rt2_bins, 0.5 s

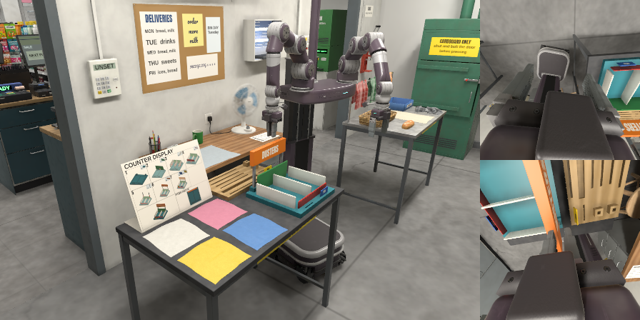R 131 -453 278, 0 0 -100, -97 -26 0, 18. L 458 -26 293, 0 0 -100, 0 -100 0, 94. Base. Camera 1468 -1557 832, -77 52 -37, 56 83 -1

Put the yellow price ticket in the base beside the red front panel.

0 80 136 86 127 127 130 206 128 128 128 128 128 128 0 128 128 128
